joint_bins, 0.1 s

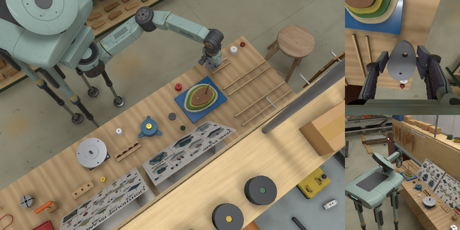R joints -61 110 83 69 81 101 103, 782 273 138, 6 11 -99, -92 39 -1, 58. Torso joints 606. Base. Camera 880 -466 1412, -12 29 -95, 91 41 1

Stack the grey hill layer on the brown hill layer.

131 133 125 129 124 133 122 102 128 128 128 128
